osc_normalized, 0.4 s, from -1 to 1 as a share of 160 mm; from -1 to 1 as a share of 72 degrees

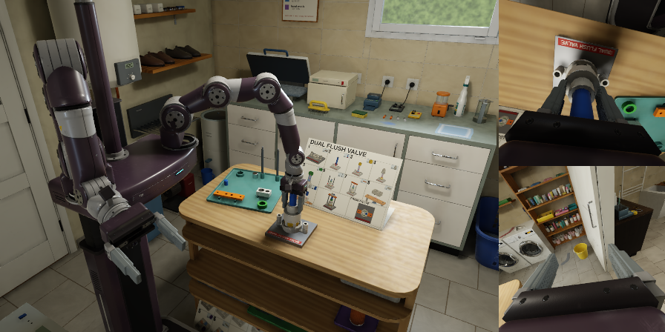R 448 -332 1277, 94 -16 -31, -20 -98 -10, 94. L 408 410 953, 0 0 -100, -100 1 0, 56. Base. Camera 874 -706 1746, -45 77 -45, 86 50 -1

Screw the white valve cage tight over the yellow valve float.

[0.000, 0.000, 0.000, 0.000, 0.000, 0.000, -1.00, 0.000, 0.000, 0.000, 0.000, 0.003, 0.582, -0.18, 0.000, 0.000, 0.000]
